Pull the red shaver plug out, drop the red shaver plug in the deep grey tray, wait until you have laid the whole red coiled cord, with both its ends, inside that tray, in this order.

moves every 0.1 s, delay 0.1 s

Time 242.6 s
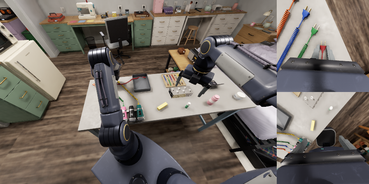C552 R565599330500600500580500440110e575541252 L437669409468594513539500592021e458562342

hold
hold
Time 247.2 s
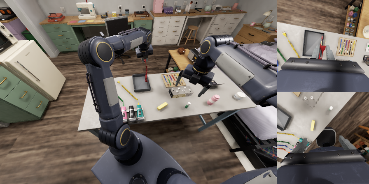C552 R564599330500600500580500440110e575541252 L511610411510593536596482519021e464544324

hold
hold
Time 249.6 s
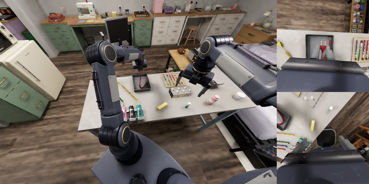C552 R564599330500600500580500440110e575541252 L503642418508593536599488507021e463553335

L489529507501503503500
L493526503501503502500
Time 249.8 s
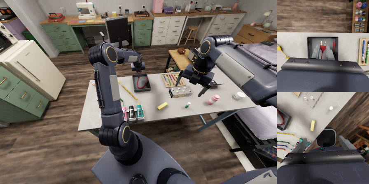C552 R564599330500600500580500440110e575541252 L499649421507593536599491504021e463556338

L495524501501504502500
L497522499500504501500
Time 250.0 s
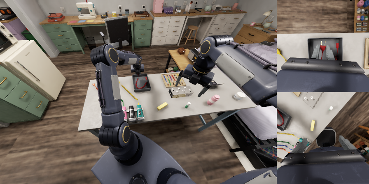C552 R564599330500600500580500440110e575541252 L498655422507593537600492502021e463559341

L499522498500504501500
L499521498501503501500
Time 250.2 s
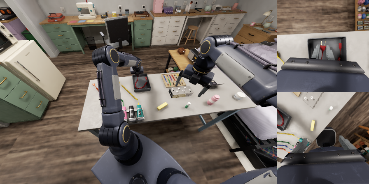C552 R564599330500600500580500440110e575541252 L497659422507593537600493499021e463561343

L499518498501502501500
L499510498500502501500
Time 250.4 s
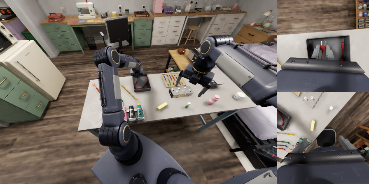C552 R564599330500600500580500440110e575541252 L497664422507593537600494497021e464563344

hold
hold
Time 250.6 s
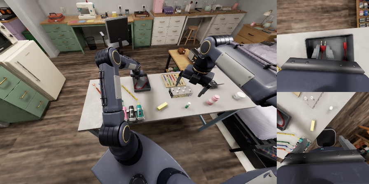C552 R564599330500600500580500440110e575541252 L497667422507593537600495495021e464564345

hold
hold
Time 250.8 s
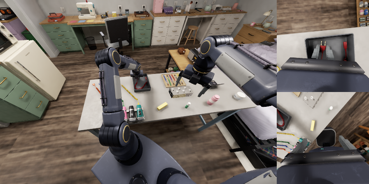C552 R564599330500600500580500440110e575541252 L497667422507593536600495495021e464564345

hold
L501498498
